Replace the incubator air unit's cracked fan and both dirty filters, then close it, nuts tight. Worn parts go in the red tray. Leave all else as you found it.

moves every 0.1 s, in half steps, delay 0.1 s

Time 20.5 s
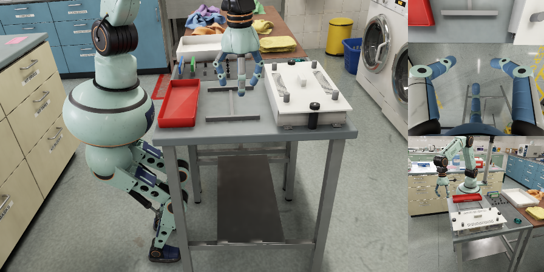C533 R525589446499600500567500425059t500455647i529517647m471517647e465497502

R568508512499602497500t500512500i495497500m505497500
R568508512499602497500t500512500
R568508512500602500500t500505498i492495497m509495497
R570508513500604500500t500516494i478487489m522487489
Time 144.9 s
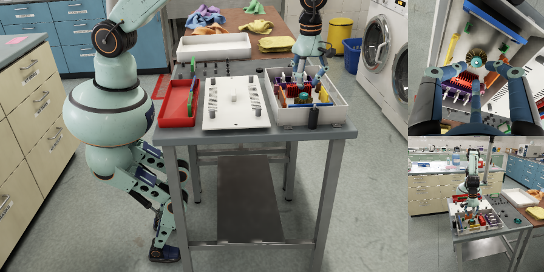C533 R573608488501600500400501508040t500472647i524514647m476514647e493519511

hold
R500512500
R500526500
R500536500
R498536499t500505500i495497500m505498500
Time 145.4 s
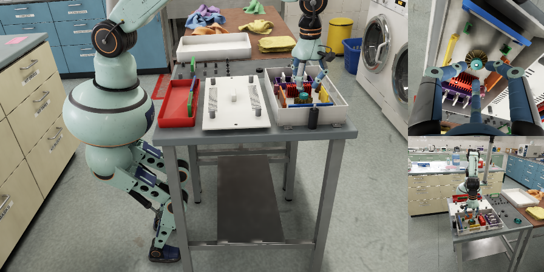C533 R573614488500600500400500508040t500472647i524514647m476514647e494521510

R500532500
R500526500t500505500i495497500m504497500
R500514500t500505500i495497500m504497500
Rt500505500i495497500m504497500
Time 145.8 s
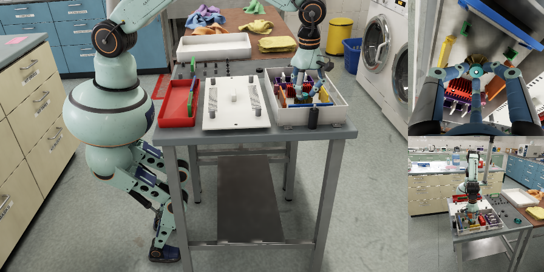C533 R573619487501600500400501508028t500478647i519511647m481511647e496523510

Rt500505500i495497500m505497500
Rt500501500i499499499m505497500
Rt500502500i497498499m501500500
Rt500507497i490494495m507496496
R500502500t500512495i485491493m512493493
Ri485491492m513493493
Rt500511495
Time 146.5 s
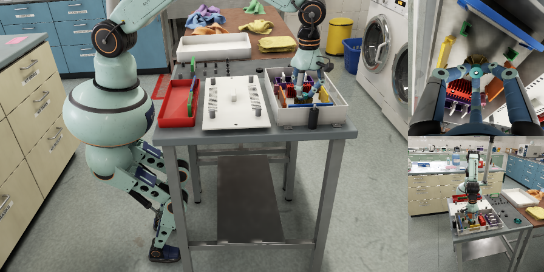C533 R573619487501600500400501508021t500481647i516509647m485509646e496523510

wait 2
R497500501
R496500501500496500500
R494500500500470500500i485492492m513493493
R496500499500442500500t500513494i483491491m514493492
R496500499500430500500t500516492i483490490m516494491
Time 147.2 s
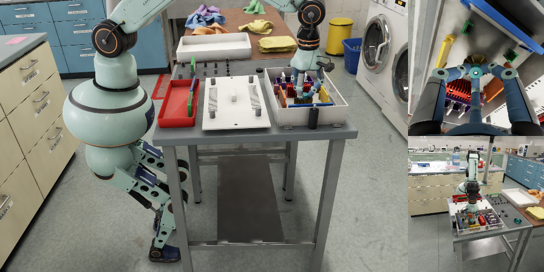C533 R573619487501600500400501493020t500480647i515509647m484506646e495522510

R498498499500426500500i484488490m518495491
R498498499500426500500i486486490m520498491
R499498497500424500500i488483491m521501492
R499498497500424500500t500515493i490480491m522504492
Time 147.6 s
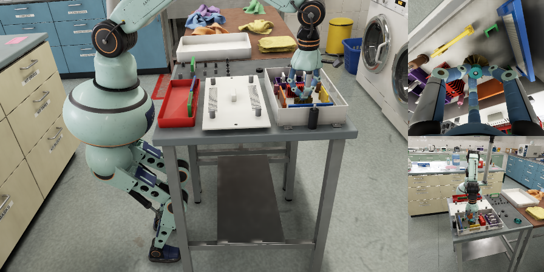C533 R573619487501600500423501436020t500482646i510514646m482500645e495522510

R499498497500430500500
R499498497500456500500i491478490m523505491
hold
Ri484483489m518500492
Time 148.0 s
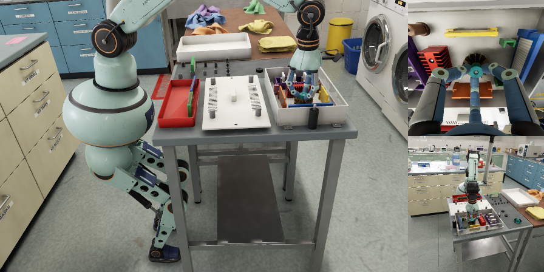C533 R572619487501600500448500414019t500482646i518508647m487507645e495522510

hold
R504498495500492500500t500514493i482486489m514499493
R505498497500452500500t500513494i483487490m513500494
R506498500501410498500t500512495i484487491m512500495
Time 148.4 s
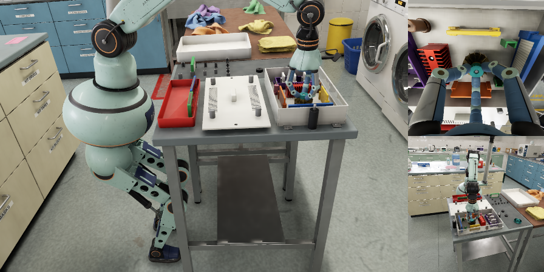C533 R572619487500600500455500411019t500482646i518508647m487507645e495522510

R506498500501390498500i485487491
R506498500500388500500i486486492m513500495
R506498502500386500500t500510496i487486492
R506498502501388498500m512501495
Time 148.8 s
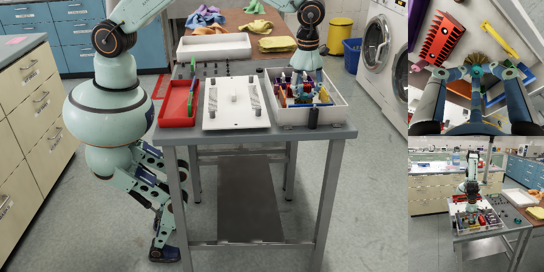C533 R572619487500600500534500406020t500483646i517510647m486508646e495523510

R506500502501388498500
R505500504500388500500
R504498506500386500500
R503498505500386500500
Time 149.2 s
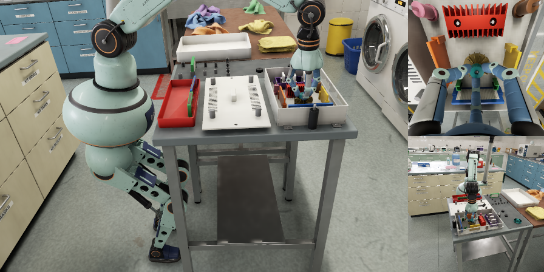C533 R573619487501600500593499464020t500482646i517510647m486508646e495523510

R503500505500388500500
R502500507500388500500
R500498506500386500500
R500498506500386500500
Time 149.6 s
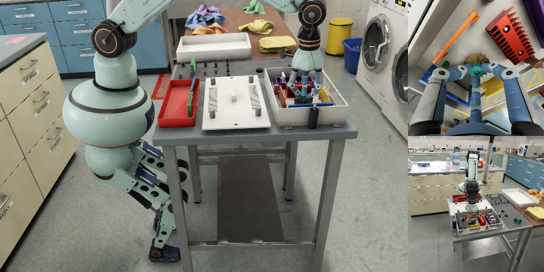C533 R573619487501600500588499547020t500482646i517510647m486508646e496523510

R498500506500388500500m511501495
R496500505500388500500
R496498505500386500500
R496498505500384500500
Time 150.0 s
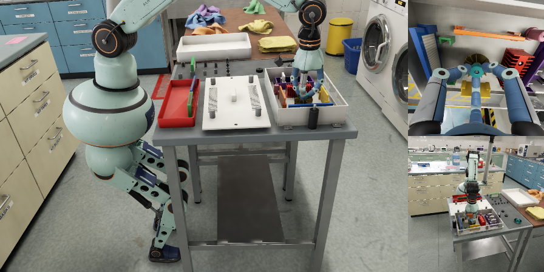C533 R574618487501600500513499599020t500482647i517510647m486508646e496523510

R495500503500384500500
R496500501498388499500m510502496
R496498501498386499500
R496498499500392500500
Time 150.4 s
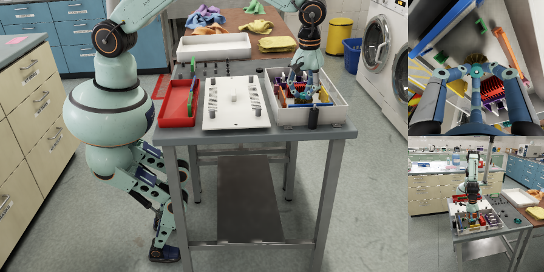C533 R573618488501600500442501581020t500482647i518510647m486508645e495523510

R496500499500432500500
hold
hold
Ri486487492m509501497
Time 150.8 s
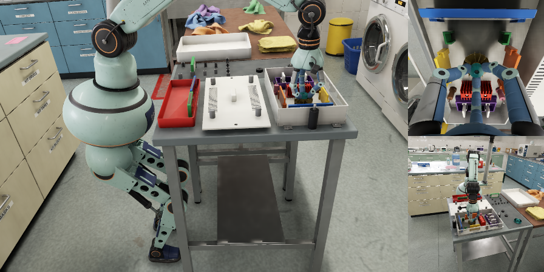C533 R573618488501600500414501552020t500482647i518509647m486509646e495522510

Rt500508496i490490494m506500498
Rt500503499i496497498m502500499
R499498497500502500500t500499500i501500500m499501500
R499498497500504500500t500497500i503501500m498502500
R499500497500514500500t500495500i504502500m496503500
R499500497500554500500t500493499i505503499m494504500
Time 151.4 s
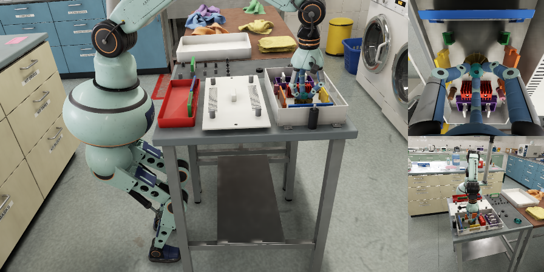C533 R573618488501600500421501561028t500477647i521511647m483510646e495522510

R501500498500594500500t500495499i503502499m494504500
R500498500500610500500t500498500i501501500m496502501
R500500500500616500500
R500500500500618500500i499500500
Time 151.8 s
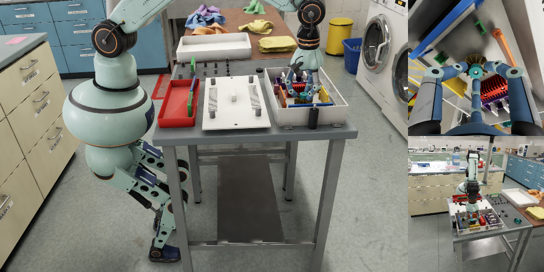C533 R573618487501600500493500600036t500474647i523513647m478513647e495522510

R500500500502618501500
R500500500502616501500
R500500500500618500500
R500500500500618500500
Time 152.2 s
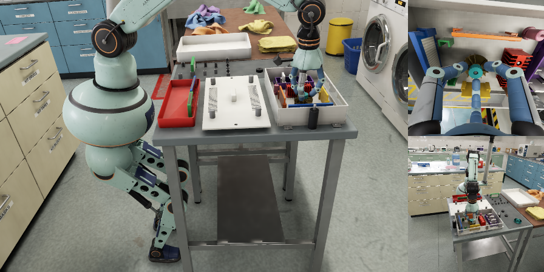C533 R573618487501600500573499568035t500474647i522513647m478513647e495522510

R500500500502618501500
R500500500502616501500
R500500500500616500500
R500500500500616500500
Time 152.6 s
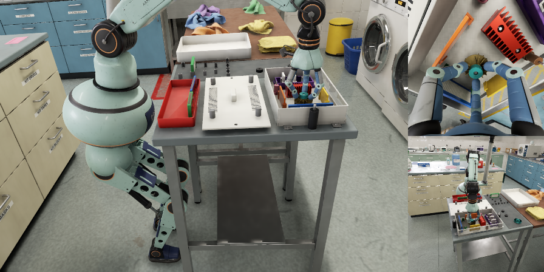C533 R573618487501600500599499486035t500474647i522513647m478513647e495522510

R500500500500616500500
R500500500502618501500
R500500500502618501500
R500500500500616500500
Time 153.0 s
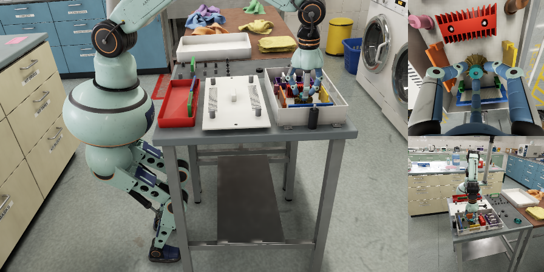C533 R573618487501600500560500420035t500474647i522513647m478513647e495523510

R500500500500616500500
R500500500500616500500
R500500500500618500500
R500500500500618500500
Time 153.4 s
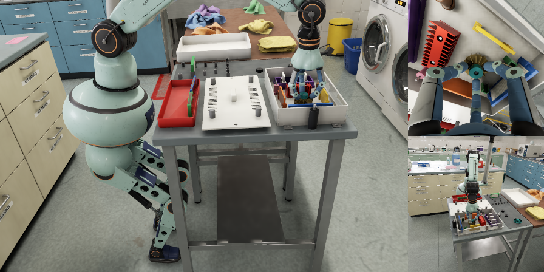C533 R573618487501600500476500403035t500474647i522513647m478513647e495522510

R500500500500616500500
R500500500500616500500
R500500500500618500500t500505500i495498500m504497500
R500500500500616500500
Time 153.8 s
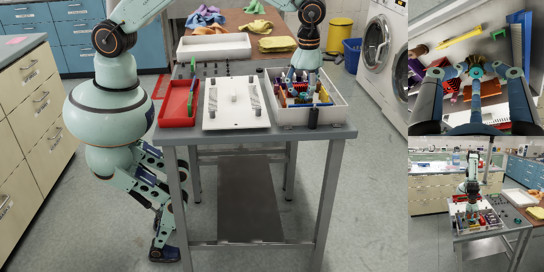C533 R573618487501600500410501457034t500475647i521512647m479513647e495522510

R500500500500610500500t500506500i495497500m504497500
R500500500500568500500t500506500i495497500m505497500
R499500502500514500500t500506500i495497500m505497500
R499500502500454500500t500500499i500500499m505497500
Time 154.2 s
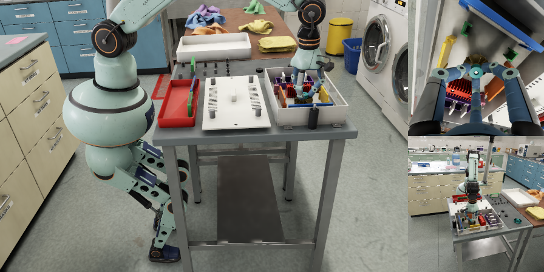C533 R573618487501600500400501506023t500481648i518510648m483510647e495522510

R499500502500406500500t500504498i495497497m504498498
R500502500500386500500t500508496i491494495m508496495
R500500500500384500500t500512495i486491493m512495493
R500500500500380500500
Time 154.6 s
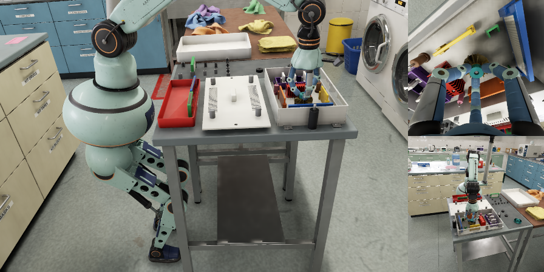C533 R573618488501600500433501426021t500482647i516510647m484508646e495522510

R500500500500380500500i487490493m512495494
R500498500500380500500
R500498500500380500500m513495494
R500498500500384500500
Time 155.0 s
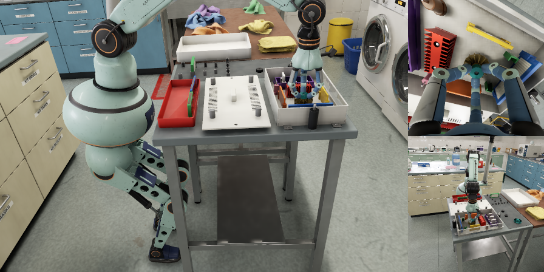C533 R573618488501600500517500401021t500482646i516510647m484508646e495522510

R500498500500384500500
R502500501500382500500
R502500501500382500500i489489494m513496494
R502498501500384500500
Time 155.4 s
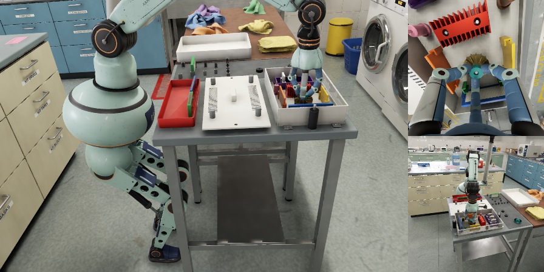C533 R573618487501600500582499443020t500482647i516510646m484508646e495522510

R502498501501384498500
R502500501501382498500
R501500503500384500500
R501498503498380499500
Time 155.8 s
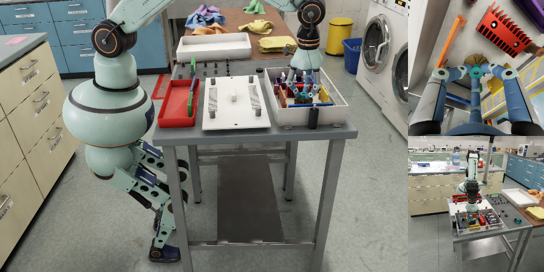C533 R573618487501600500596499528021t500482647i516509647m484508646e495522510

R501500503498384499500
R501500503500380500500
R501498503500380500500
R501500503500384500500
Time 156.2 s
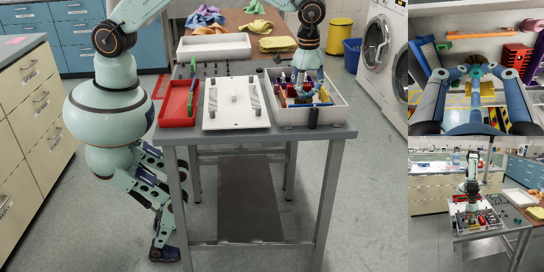C533 R573618487501600500538499592021t500482647i516509647m484508646e495522510

R499500502500382500500
R499498502500384500500
R499500502500384500500
R499500502498382499500
